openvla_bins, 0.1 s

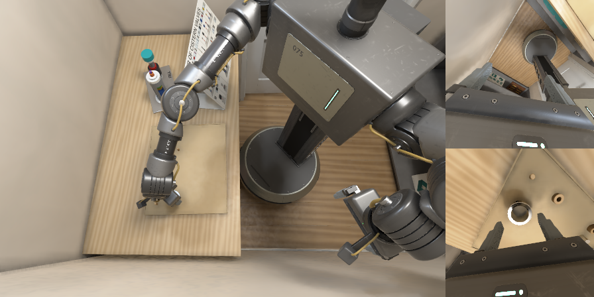R -204 187 968, 6 33 94, -75 -61 26, 72. L 293 159 539, 13 26 96, -42 -86 29, 110. Base. Camera 1045, -5 -33 -94

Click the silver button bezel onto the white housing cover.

128 128 128 128 128 128 167 128 128 128 128 128 128 255 128 128 128
